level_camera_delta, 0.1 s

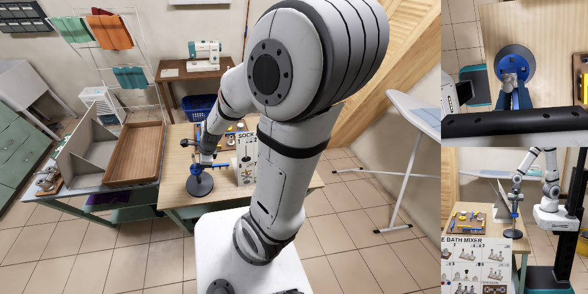R -84 572 352, -23 97 -3, -12 0 99, 11. Base. Head -9 51. Camera 756, 0 78 63, 100 0 0

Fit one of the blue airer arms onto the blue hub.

R500501500500500499489 B500500500 E501500
